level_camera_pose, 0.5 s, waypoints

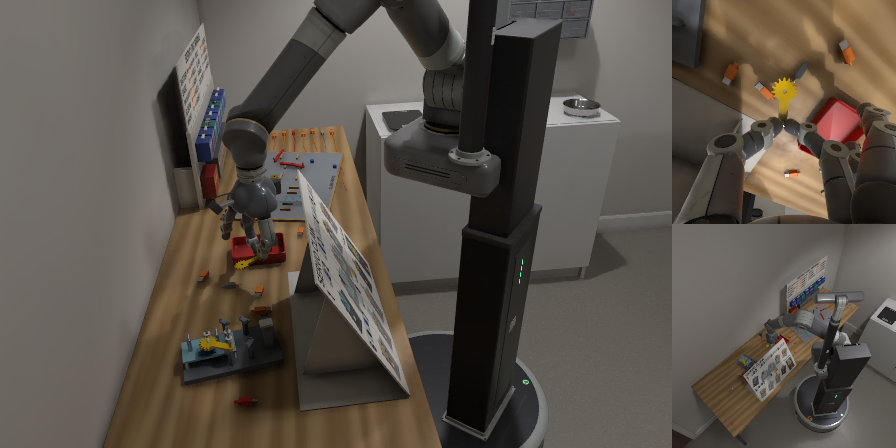R -195 658 1053, -2 100 2, -59 -3 80, 1, tips 0 -14 176, 30 102 173, 0 10 178, -30 102 172. Base. Camera 1611, -2 50 87, 100 4 0
R451664513498600502441497580001t500500500i500500500m500500500r500500500 B500500500

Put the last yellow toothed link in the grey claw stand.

R443662477493600502426493567000t500505498m500493498
